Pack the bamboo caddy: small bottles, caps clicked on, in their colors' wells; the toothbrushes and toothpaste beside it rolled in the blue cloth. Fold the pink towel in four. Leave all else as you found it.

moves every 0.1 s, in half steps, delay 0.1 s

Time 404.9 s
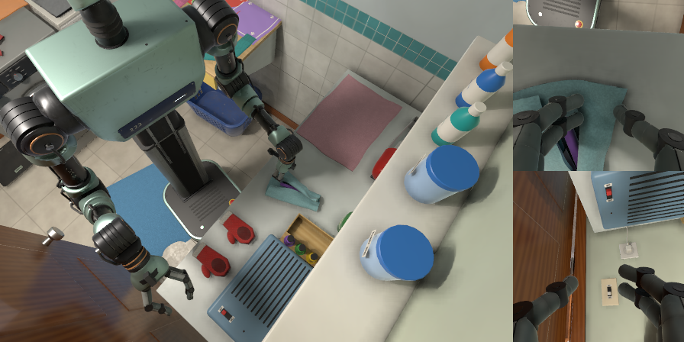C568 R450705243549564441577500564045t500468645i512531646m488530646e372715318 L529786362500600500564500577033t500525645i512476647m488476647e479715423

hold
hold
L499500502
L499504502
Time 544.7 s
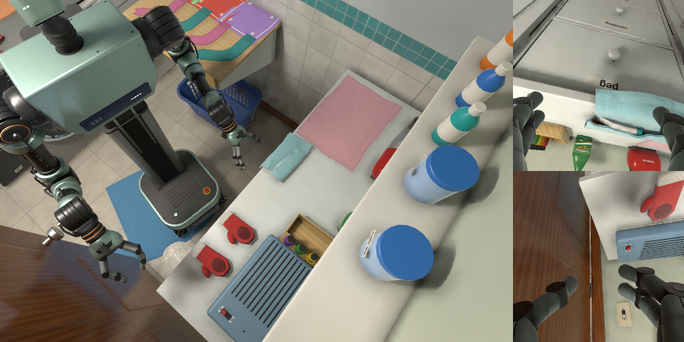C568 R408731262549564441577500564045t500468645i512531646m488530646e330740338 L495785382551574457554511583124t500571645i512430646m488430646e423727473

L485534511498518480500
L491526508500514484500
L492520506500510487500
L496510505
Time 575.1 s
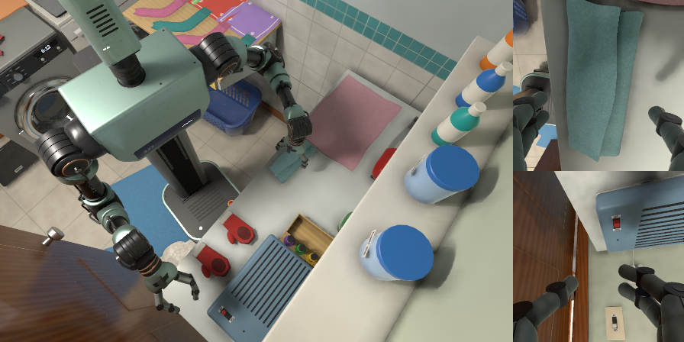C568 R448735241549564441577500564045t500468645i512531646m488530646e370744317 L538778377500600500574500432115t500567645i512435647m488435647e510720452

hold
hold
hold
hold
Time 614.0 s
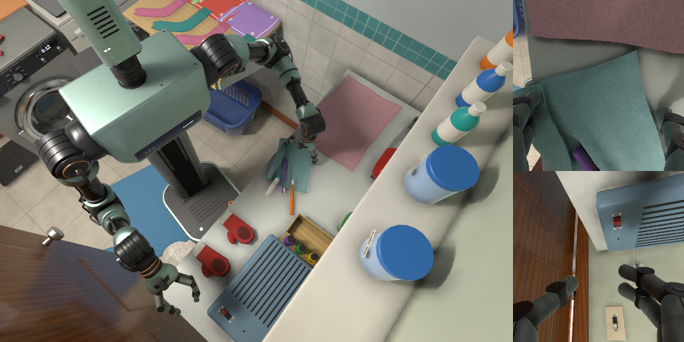C568 R449735240549564441577500564045t500468645i512531646m488530646e371744316 L549785386496600503577505437126t500574645i512427646m488427647e516712454

L494460495498496499500t500485504i500512503m500512503
L491466492500494497500t500498500i500503500m500502500
L489470488498494496500t500501498i500502499m500502499
L487474487497494497500t500503497i500500498
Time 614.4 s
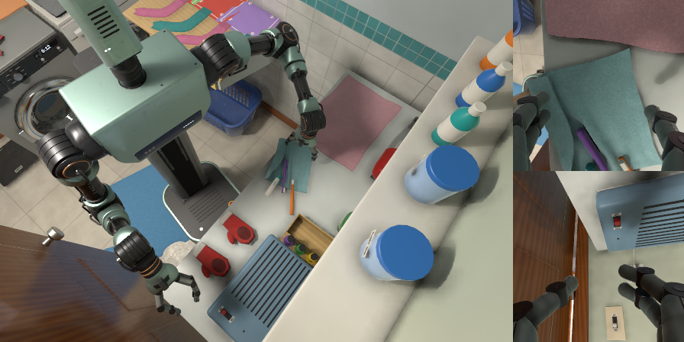C568 R449735240549564441577500564045t500468645i512531646m488530646e371744316 L548777384498600502579503439111t500564648i512436648m488435648e523702456

L486478486497494497500t500498499i500502499m500501499
L483482483497494497500t500496499i500504499m500503499
L484486482498494496500t500495500i500504500m500507500
L486488483500492497500i500505500m500504500
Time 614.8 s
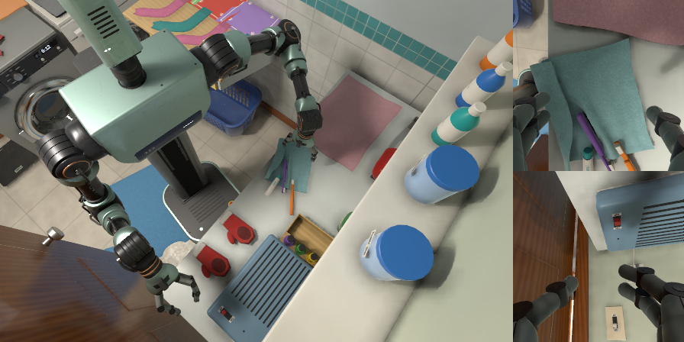C568 R449735240549564441577500564045t500468645i512531646m488530646e371744316 L545773380500600500582500443108t500563646i512439647m488437647e525699456

L484490484500492500500t500493500i500505500m500504500
L484492484500492500500t500492500i500505500m500504500
L484494484500490500500t500491500i500505500m500508500
L483494486500490500500t500493500i500505500m500504500
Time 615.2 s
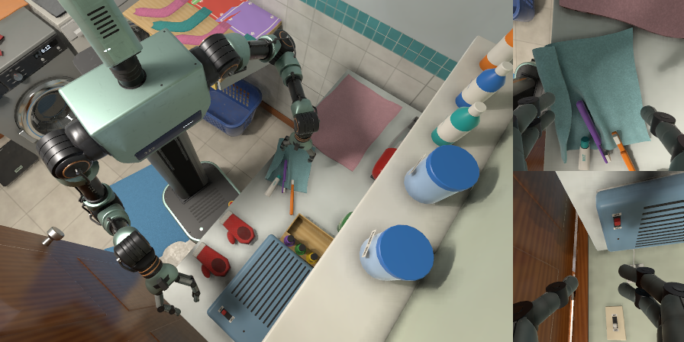C568 R449735240549564441577500564045t500468645i512531646m488530646e371744316 L542772377500600500585500448095t500556646i512444646m488443647e521708454

L485492487500492500500t500494500i500505500m500507500
L484492484500490500500t500494500i500505500
L484494484500490500500t500494500i500505500m500508500
L483496483500490500500t500494500i500505500m500505500
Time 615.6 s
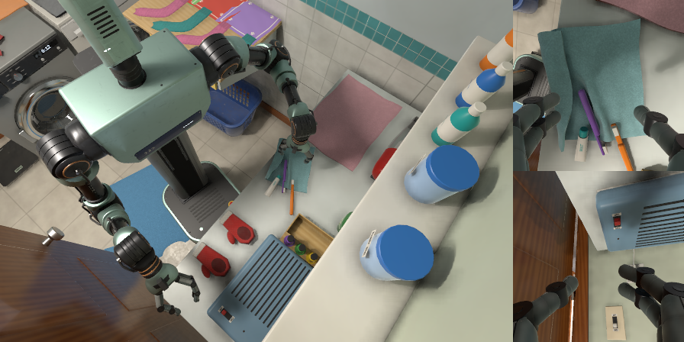C568 R449735240549564441577500564045t500468645i512531646m488530646e371744316 L539770373500600500589500454082t500549646i512450646m488450647e517716450

L484496484500490497500t500494500i500509500m500508500
L483496483501490498500t500494500i500505500m500505500
L483496483500492500500t500494500i500505500m500505500
L484496484500492500500t500497500i500505500m500505500
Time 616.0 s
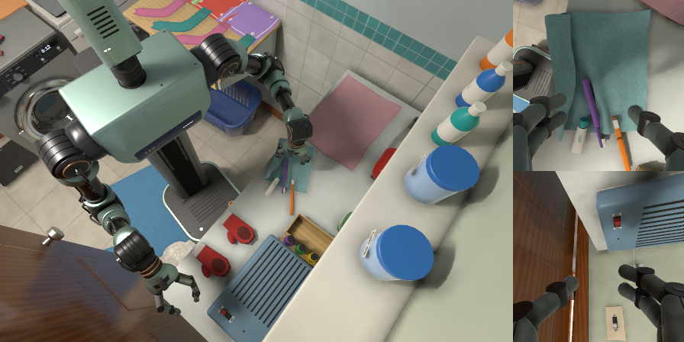C568 R448735240549564441577500564045t500468645i512531646m488530646e371744316 L536770370500600500592500461068t500542646i512457646m488457647e511724444

L487498487500492500500t500496500i500505500m500505500
L491498490500494500500i500505500m500505500
L492498494500496500500t500499500i500501500m500501500
L494498498t500492499i500506500m500506500
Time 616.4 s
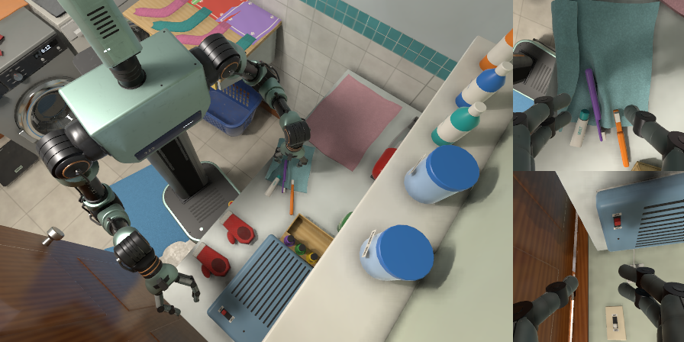C568 R448735240549564441577500564045t500468645i512531646m488530646e371744316 L534770367500600500594500466059t500538646i512462646m488462647e506730439

Lt500499500i500503500m500503500
Lt500494499i500505500m500505499
Lt500503500i500501500m500500499
Lt500501500i500501500m500501500
L497500500500498500500
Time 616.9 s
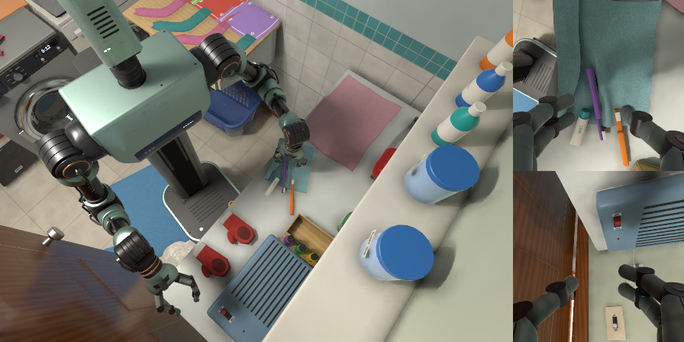C568 R448735240549564441577500564045t500468645i512531646m488530646e371744316 L533770367500600500594500466051t500534645i512466647m488466646e505731438

L497500503500494500500t500498500i500503500m500503500
L496502505500492500500t500494500i500504500m500504500
L496506505500490500500t500497500i500503500m500503500
L496508505500490500500t500497500i500503500m500503500
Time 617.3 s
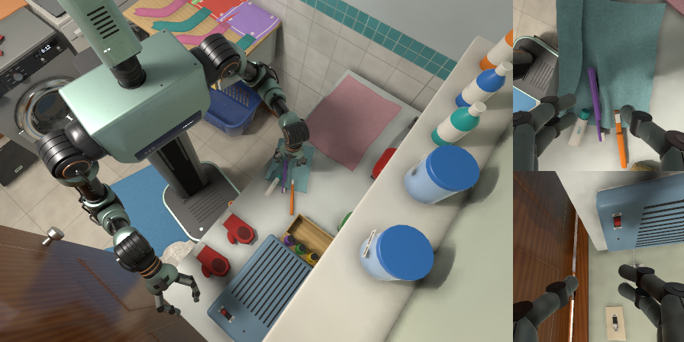C568 R448735240549564441577500564045t500468645i512531646m488530646e371744316 L533770367500600500596500470047t500532645i512468647m488468646e505731439

L496510505500492500500t500490498i500509499m500509499
L497510503500494500500t500497500i500503500m500502500
L497508503500494500500t500500501i500501500
L497510503498494499500t500502501i500500501m500500501
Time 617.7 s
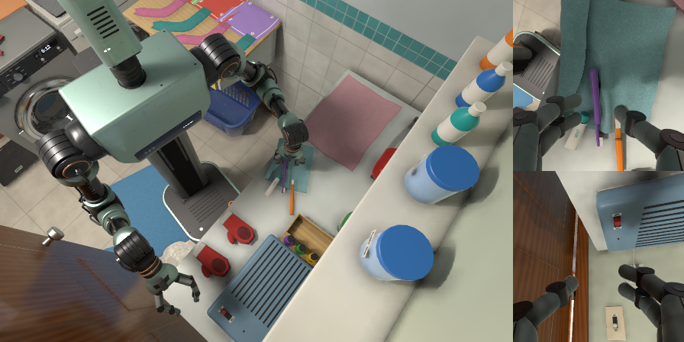C568 R448735240549564441577500564045t500468645i512531646m488530646e371744316 L533773368500600500597500476035t500526645i512473646m488473646e503731439

L497510503498494499500i500501500
L497510503500494500500
L496510502t500497500i500503500m500504500
L496510502500496500500t500494499i500505499m500504499
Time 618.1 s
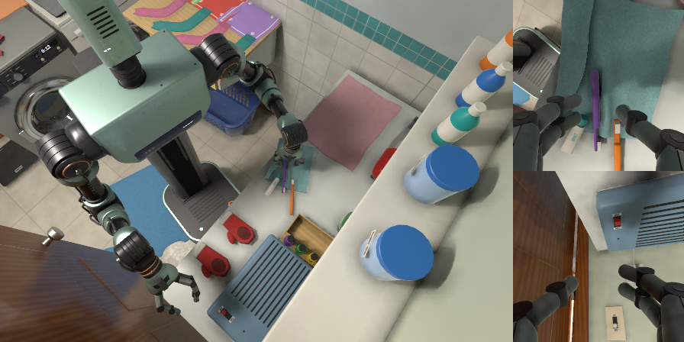C568 R448735240549564441577500564045t500468645i512531646m488530646e371744316 L533775368500600500598500480037t500528645i512473647m488473647e502732440

L497508503500496500500t500497500i500502500m500502500
L497508503500496500500t500493498i500506498m500506498
L497510503500496500500t500501500i500500501m500500501
L496510502500496500500m500499500
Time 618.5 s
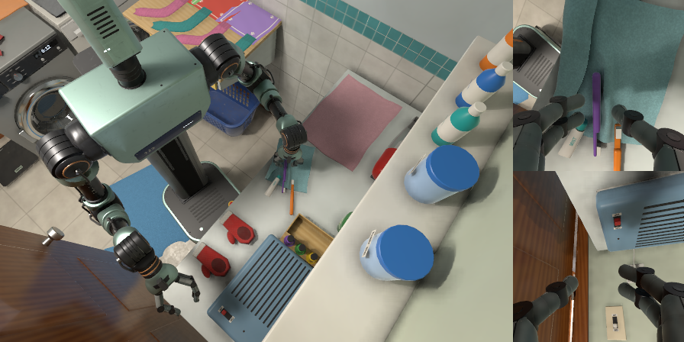C568 R448735240549564441577500564045t500468645i512531646m488530646e371744316 L532778368500600500599500483027t500522645i512478646m488478646e500732440

L496510502t500501501i500498501m500499501
L497510503t500496499i500502499m500503499
L499510502t500500501i500501500m500501500
L499510502t500496499i500505499m500504499
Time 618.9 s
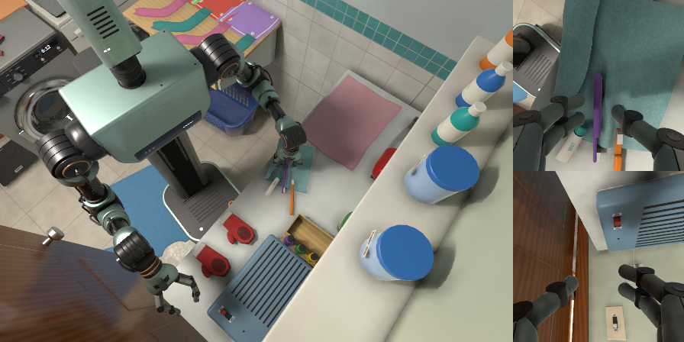C568 R448735240549564441577500564045t500468645i512531646m488530646e371744316 L532780369500600500599500484027t500522645i512478646m488478646e498733439

L497510500t500502501i500500501m500500501
L496508502
L497508503i500498500m500499500
L499510502t500501500i500499500
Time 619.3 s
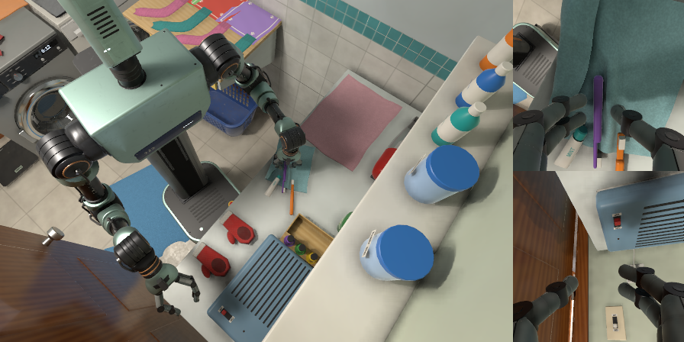C568 R448735240549564441577500564045t500468645i512531646m488530646e371744316 L532783369500600500599500484027t500523645i512479647m488478647e497734439

L499510502
L499510502
L497510500
L497510500
